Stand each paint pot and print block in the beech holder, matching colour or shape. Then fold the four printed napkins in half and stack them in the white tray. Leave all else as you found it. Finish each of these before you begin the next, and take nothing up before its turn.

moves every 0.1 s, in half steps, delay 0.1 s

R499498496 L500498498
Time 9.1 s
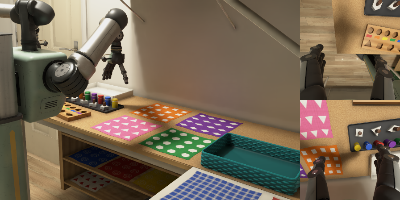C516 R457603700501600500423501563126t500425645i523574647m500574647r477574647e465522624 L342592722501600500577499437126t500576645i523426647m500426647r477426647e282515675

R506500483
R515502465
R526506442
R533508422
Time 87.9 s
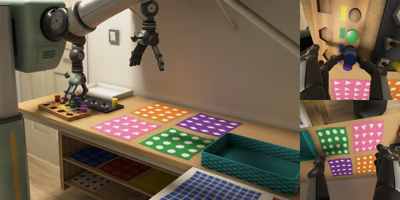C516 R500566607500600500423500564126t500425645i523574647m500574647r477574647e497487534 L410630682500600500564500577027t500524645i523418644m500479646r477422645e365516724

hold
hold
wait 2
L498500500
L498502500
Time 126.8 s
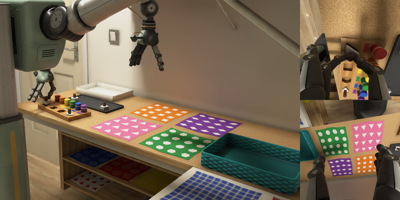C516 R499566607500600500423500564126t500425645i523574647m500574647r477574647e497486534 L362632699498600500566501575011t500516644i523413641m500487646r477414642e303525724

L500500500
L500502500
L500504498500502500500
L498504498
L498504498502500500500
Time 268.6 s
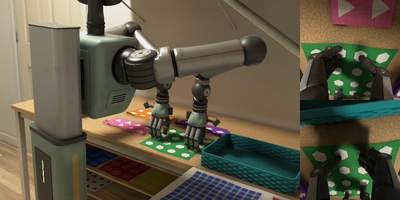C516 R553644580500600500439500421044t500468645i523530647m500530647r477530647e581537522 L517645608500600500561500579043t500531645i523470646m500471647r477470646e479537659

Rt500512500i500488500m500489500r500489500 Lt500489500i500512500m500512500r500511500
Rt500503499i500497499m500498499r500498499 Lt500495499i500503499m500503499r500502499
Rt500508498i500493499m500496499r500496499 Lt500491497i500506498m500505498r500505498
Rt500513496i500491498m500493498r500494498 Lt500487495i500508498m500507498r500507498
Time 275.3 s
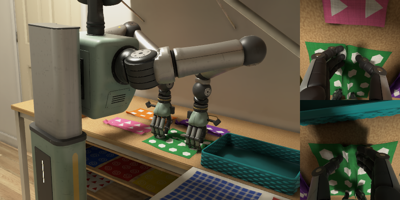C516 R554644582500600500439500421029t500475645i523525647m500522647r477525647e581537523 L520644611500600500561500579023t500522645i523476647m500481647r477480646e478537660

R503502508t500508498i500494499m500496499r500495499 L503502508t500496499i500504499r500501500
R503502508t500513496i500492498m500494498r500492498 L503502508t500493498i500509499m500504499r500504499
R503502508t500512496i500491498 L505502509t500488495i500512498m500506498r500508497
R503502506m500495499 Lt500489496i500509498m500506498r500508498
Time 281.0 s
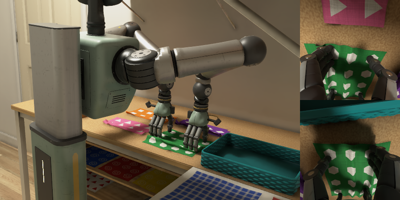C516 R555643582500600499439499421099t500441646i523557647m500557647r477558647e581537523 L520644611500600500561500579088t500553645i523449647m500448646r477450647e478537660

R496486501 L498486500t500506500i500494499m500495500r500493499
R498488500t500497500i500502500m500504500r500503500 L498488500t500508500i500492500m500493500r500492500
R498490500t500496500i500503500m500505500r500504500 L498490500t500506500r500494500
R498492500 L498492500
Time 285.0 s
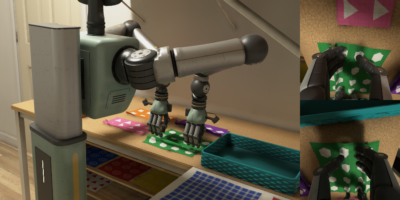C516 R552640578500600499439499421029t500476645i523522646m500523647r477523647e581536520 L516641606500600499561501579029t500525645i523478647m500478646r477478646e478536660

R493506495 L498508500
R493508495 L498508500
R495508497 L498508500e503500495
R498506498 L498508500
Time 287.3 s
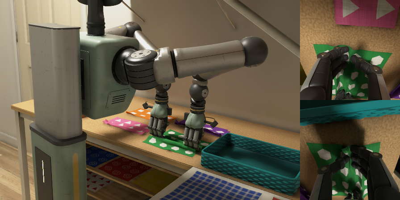C516 R551644577500600500439499421000t500491642i523509645m500508645r477509645e581538520 L516645606499600499561501579001t500508642i523489645m500489645r477490645e479538659

Rt500499501i500501501m500499501r500500501 Lt500500501i500501500m500502500r500501500
Rt500498501i500502501m500500501r500501501 Lt500501502i500499501m500501501r500499501
Rt500497501i500502501 Lt500502502
Rt500497502r500501501 Lt500503502
Rt500497502
Rm500501501r500501501
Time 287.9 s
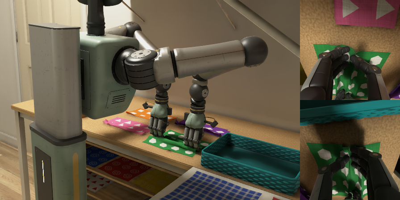C516 R551644577500600499439499421002t500489643i523509645m500508646r477509646e581537520 L516645606499600499561501579002t500510644i523491646m500490646r477491646e479537659

Rt500498501i500501501 Lt500502501r500499501
Li500499501m500499501
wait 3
Rt500503499i500498500m500498500r500499500 Lt500496498i500502499m500502499r500503499
Rt500508497i500496499m500496499r500496499 Lt500491496i500505498m500505498r500505498
Rt500513494i500494497m500493497r500494497 Lt500487494i500507497m500507497r500507497
Ri500494498r500494498
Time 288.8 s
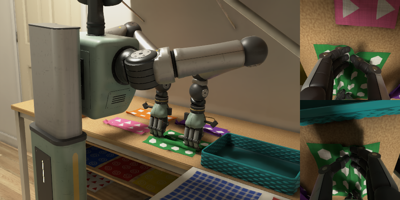C516 R551644577500600499439499421000t500491643i523507645m500507646r477507646e581537520 L516645606499600499561501579000t500508643i523493645m500490646r477493645e479537659

Rm500493497
hold
Rt500508497 Lm500508497r500502500
Ri500499500
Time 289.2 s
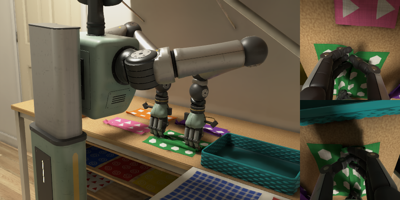C516 R551644577500600499439499421000t500496641i523502644m500508646r477502644e581537520 L516645606499600499561501579000t500507642i523495644m500490646r477497644e479537659

Rm500492497r500499500
Ri500499500
Rm500491497
Ri500499500r500499500
hold
R498502498t500507497r500499499
hold
R498498498 L498496500
R498492498i500499499r500499500 L498490500
R498484500m500490496 L498484500
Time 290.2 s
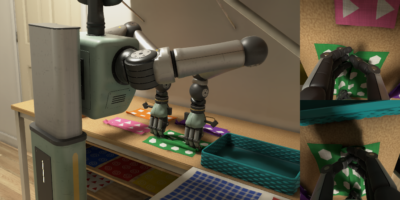C516 R551643577500600499439499421000t500497641i523501644m500509647r477500643e581537520 L516644606499600499561501579000t500506642i523496644m500489646r477497644e479537659

R496478501500500500500i500499500 L496480501i500502500m500509497
R496476501 L496478501
R498476500m500489496 L498476500t500492496r500501500
R498476502 L498476500
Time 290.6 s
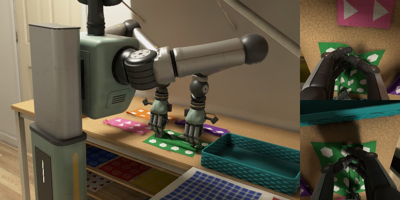C516 R551639577499600499439499421000t500497641i523500644m500509647r477500643e581535519 L516640606499600499561501579000t500505642i523497644m500489647r477498644e478535659

R498478500i500499500 L498478500
R498478500 L498480500t500492497
R498480500r500499500 L498480500i500501500r500501500
R498486500t500505498i500501500r500500501 L498486500
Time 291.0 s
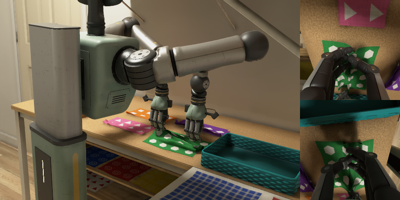C516 R551635577500600499439499421000t500497641i523500644m500509648r477500643e581533518 L516635606499600499561502579000t500504642i523498644m500488647r477498644e477532660

Rt500498501i500504502m500494498r500504502 Li500502500m500512496
Rt500495502i500505502m500496498r500505502 Lt500492496r500502499
R498498500 Li500502499
hold
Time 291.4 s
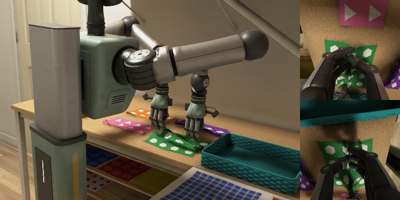C516 R551634577500600499439499421000t500494642i523503645m500508647r477503645e580532517 L516634606499600499561502579000t500503642i523499644m500488648r477500644e476531660

Rm500496499 Lm500513495r500501500
hold
hold
hold
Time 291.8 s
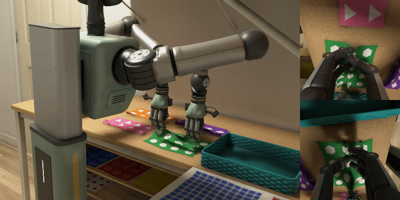C516 R551633577500600499439499421000t500493643i523504646m500507647r477504646e580532517 L516634606499600499561502579000t500502642i523500643m500488648r477501643e476531660

hold
Rt500491501i500505501m500504500r500505501
Rt500489503
Rt500487504i500505501r500505501
Rt500486503i500504500m500502499r500504500
Rt500486502r500503500
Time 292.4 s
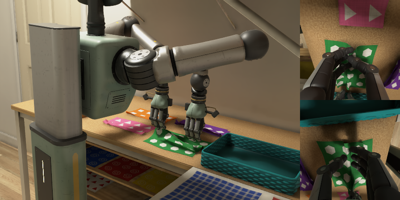C516 R551633577500600499439499421011t500482646i523509647m500511647r477509647e580532517 L516634606499600499561502579000t500502642i523500643m500488648r477501643e476531660

Rt500486502
Rt500486501
Rt500486500
Rt500488500
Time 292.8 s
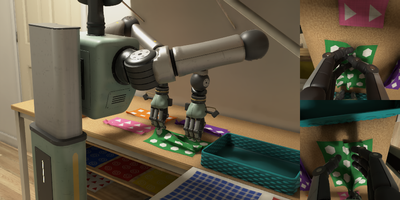C516 R551633577500600499439499421027t500466648i523511646m500511646r477511646e580532517 L516634606499600499561502579000t500502642i523500643m500488648r477501643e476531660

Rt500488499
Rt500489499
Rt500489498
Rt500490498
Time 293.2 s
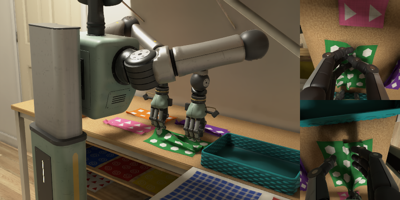C516 R551633577500600499439499421040t500453647i523511646m500511646r477511647e580532517 L516634606499600499561502579000t500502642i523500643m500488648r477501643e476531660

R493504497t500492498
R491510495
R489516492
R486518490498500500500
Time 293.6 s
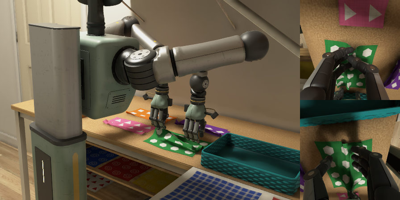C516 R550635576499600499439499421049t500444645i523511646m500511646r477511647e581533517 L516634606499600499561502579000t500502642i523500643m500488648r477501643e476531660

R486518490
R489516492
R491512493
R493506495
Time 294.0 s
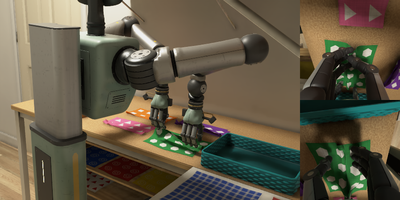C516 R548639574499600498439498421050t500444645i523511646m500511646r477511647e581535518 L516634606499600499561502579000t500502642i523500643m500488648r477501643e476531660

R493502497500500502500
R496500499
hold
hold
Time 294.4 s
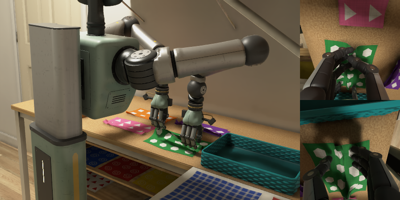C516 R547640573498600498439498421050t500444645i523511646m500511646r477511647e581536518 L516634606499600499561502579000t500502642i523500643m500488648r477501643e476531660

hold
R496500499
R495500497
R495502495
R493504495
R491504495
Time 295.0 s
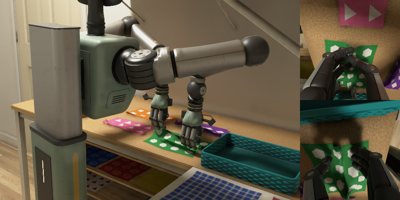C516 R547641573498600498439498421050t500444645i523511646m500511646r477511647e581537517 L516634606499600499561502579000t500502642i523500643m500488648r477501643e476531660

R493504495
R495506497
R496508499
R496506499
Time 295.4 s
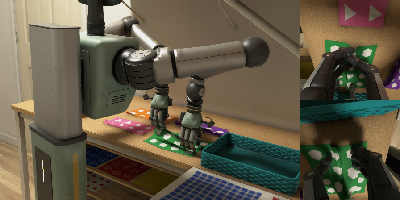C516 R546642572498600498439498421050t500444645i523511646m500511646r477511647e582538517 L516634606499600499561502579000t500502642i523500643m500488648r477501643e476531660

R498504498
R498504500
R498504500
R498502500
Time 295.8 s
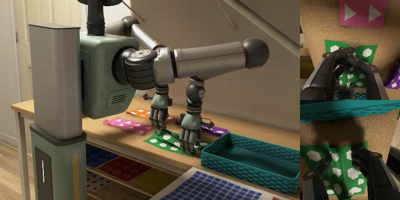C516 R546644572498600498439498421050t500444645i523511646m500511646r477511646e582539518 L516634606499600499561501579000t500502642i523500643m500488648r477501643e476531660

L498498500
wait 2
Rt500516501
hold
Rt500516500
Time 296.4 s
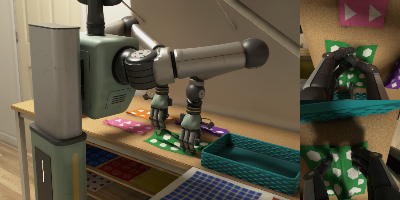C516 R546644572498600498439498421044t500449646i523511646m500511646r477511646e582539518 L516634606499600499561502579000t500502642i523500643m500488648r477501643e476531660

Rt500515499
Rt500512499
hold
hold
